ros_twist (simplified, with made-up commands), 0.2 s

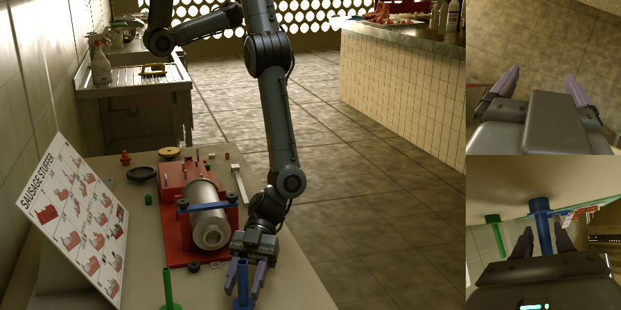R -190 -662 58, -65 -66 -37, 71 -70 0, 43. L 466 275 347, 64 6 -77, -3 -99 -10, 94. Base. Camera -525 -1351 643, 40 84 -37, 90 -44 -4

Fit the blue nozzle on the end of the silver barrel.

right_twist: {linear: {x: 0.000, y: -0.004, z: 0.004}, angular: {x: 0.00, y: 0.00, z: 0.00}}
right_gripper: {position: 0.009}
left_twist: {linear: {x: 0.000, y: 0.000, z: 0.000}, angular: {x: 0.00, y: 0.00, z: 0.00}}
left_gripper: {position: 0.094}
cmd_vel: {linear: {x: 0.000, y: 0.000}, angular: {z: 0.00}}
